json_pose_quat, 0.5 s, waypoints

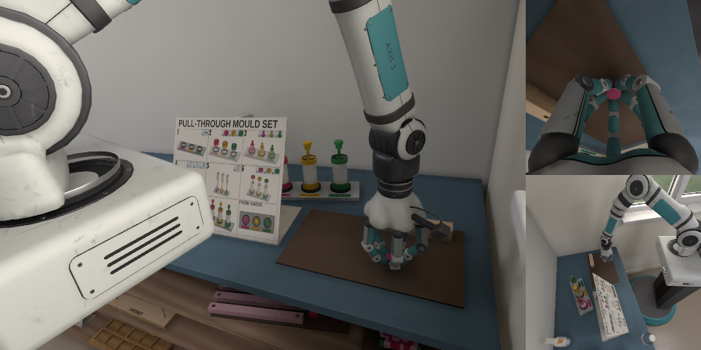R 515 -151 35, 0 0 -100, -26 97 0, 18, tips 0 -17 146, 17 -5 146, 10 14 146, -10 14 146, -16 -5 146. Base. Camera -2 -375 495, 61 67 -42, 68 -72 -13
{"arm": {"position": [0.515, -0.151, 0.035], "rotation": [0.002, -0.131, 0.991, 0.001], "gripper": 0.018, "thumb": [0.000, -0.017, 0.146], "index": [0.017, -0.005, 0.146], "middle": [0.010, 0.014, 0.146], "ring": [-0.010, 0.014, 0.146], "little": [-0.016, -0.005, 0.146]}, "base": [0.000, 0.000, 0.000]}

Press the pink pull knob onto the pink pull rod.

{"arm": {"position": [0.567, -0.097, 0.089], "rotation": [-0.003, -0.130, 0.991, 0.007], "gripper": 0.003, "thumb": [0.000, -0.006, 0.140], "index": [0.000, 0.000, 0.136], "middle": [0.000, 0.001, 0.137], "ring": [0.000, 0.001, 0.137], "little": [-0.001, 0.000, 0.137]}}
